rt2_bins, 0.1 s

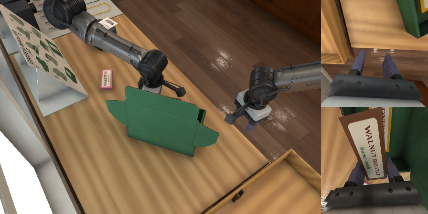R 80 -31 116, 0 0 -100, 93 37 0, 54. L 3 280 162, 0 1 -100, -48 -88 -1, 46. Base. Camera 551 313 858, -50 -33 -80, -57 82 2

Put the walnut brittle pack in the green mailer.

0 130 139 128 128 127 123 126 128 128 128 128 128 128 130 128 128 128
